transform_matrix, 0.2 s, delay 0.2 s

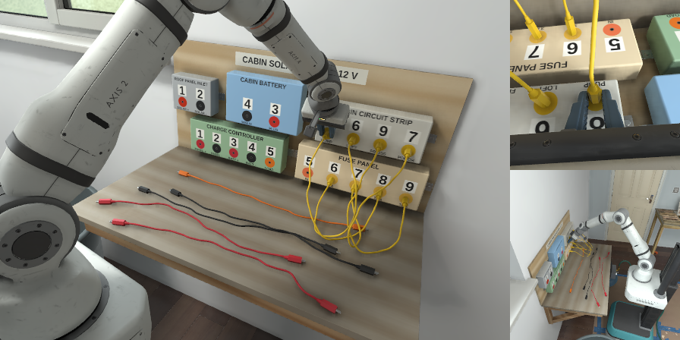R 772 -138 208, 64 9 -76, -14 99 0, 18. Camera -70 -435 547, 75 47 -48, 55 -83 6
matrix: -0.755 -0.142 0.641 0.772 -0.107 0.990 0.093 -0.138 -0.647 0.002 -0.762 0.208; gripper: 0.018

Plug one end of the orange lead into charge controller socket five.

matrix: -0.757 -0.185 0.626 0.770 -0.138 0.983 0.124 -0.138 -0.638 0.007 -0.770 0.213; gripper: 0.030
